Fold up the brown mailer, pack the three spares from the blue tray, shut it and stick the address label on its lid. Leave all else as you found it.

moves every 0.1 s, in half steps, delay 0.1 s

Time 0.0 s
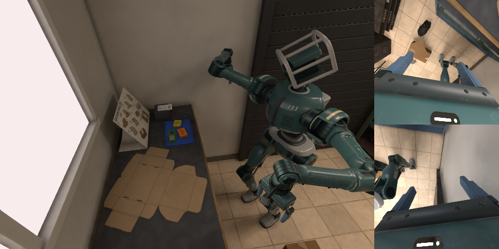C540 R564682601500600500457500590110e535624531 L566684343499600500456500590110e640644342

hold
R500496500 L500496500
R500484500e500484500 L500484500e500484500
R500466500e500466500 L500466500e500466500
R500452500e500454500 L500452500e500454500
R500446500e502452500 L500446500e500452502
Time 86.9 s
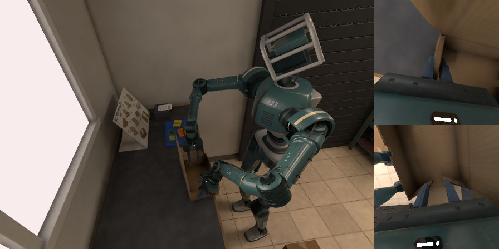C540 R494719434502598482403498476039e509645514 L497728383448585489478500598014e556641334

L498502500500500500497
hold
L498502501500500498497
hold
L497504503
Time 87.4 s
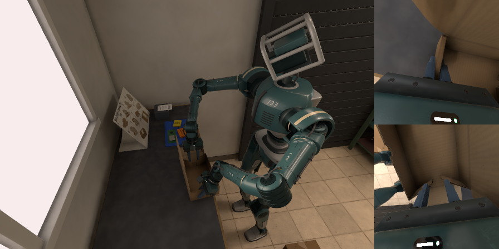C540 R494720434502598482403498476039e509645514 L497728382448585488478500597009e556641334

L497510503
L497520503
L498528501
L498534501499502498500
L500534502
L500534502e491514512
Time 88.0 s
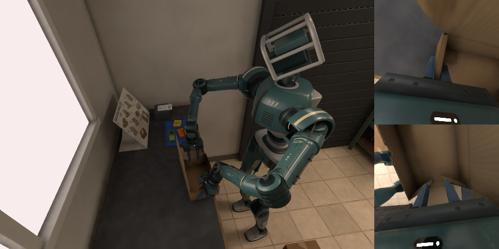C540 R494719434502598482403498476039e509645514 L497730382448585488478500598010e556643335

L500534502
hold
hold
hold
L498534501
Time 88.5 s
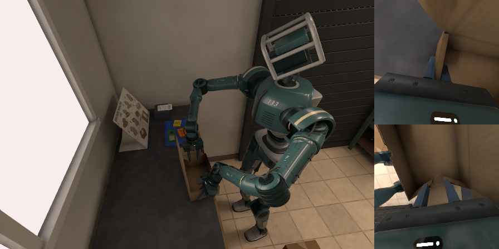C540 R494720434502598482403497476039e509645514 L497731382449585488478500597010e555642335

L498538501
L498544501
L498548501
hold
hold
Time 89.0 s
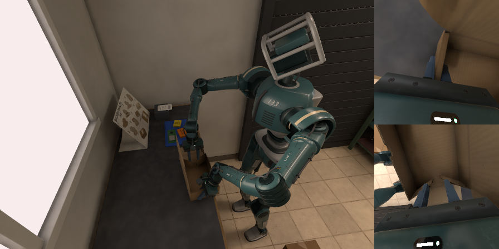C540 R494719434501598482403497476039e509645514 L497732382450586489478500597010e555642335

L498532501
L498516501
R499516504 L496502501
R499510506 L495488503
R499506506 L493486502
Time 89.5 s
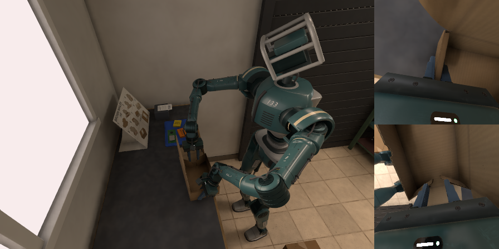C540 R494719434502598482403498476039e509645514 L498731382451587489478500597010e555642335

R501504504 Le498494501
hold
hold
R500508502500500500500 L500500500501500504497
hold
